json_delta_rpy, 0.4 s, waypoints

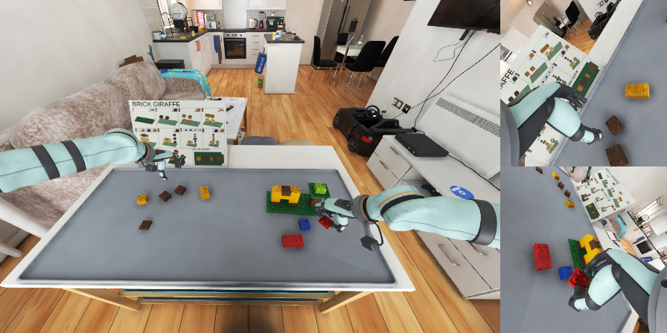R 438 -222 101, 0 0 -100, 80 60 0, 16, tips 14 19 91, 14 58 92, 5 37 55. L 623 282 123, 0 0 -100, -93 37 0, 55, tips 12 -5 104, 18 -73 106, 3 -74 105. Base. Head 0 31. Camera 188 0 553, 73 0 -68, 0 -100 0

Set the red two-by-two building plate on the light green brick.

{"right": {"position": {"x": 63.1, "y": -9.3, "z": 49.1}, "rotation": {"roll": 0.2, "pitch": -0.1, "yaw": -25.0}, "grip": 0.02, "thumb": {"thumb_x": -0.2, "thumb_y": 2.6, "thumb_z": -1.4}, "index": {"index_x": 0.7, "index_y": -5.4, "index_z": -2.2}, "middle": {"middle_x": 0.0, "middle_y": 0.0, "middle_z": -0.1}}, "left": {"position": {"x": 0.0, "y": 0.0, "z": 0.1}, "thumb": {"thumb_x": 0.1, "thumb_y": -0.1, "thumb_z": 0.0}, "index": {"index_x": -0.8, "index_y": -0.2, "index_z": -0.1}, "middle": {"middle_x": 0.0, "middle_y": -0.1, "middle_z": 0.0}}, "base": {"forward": 0.0, "left": 0.1, "turn_left": 0.0}}
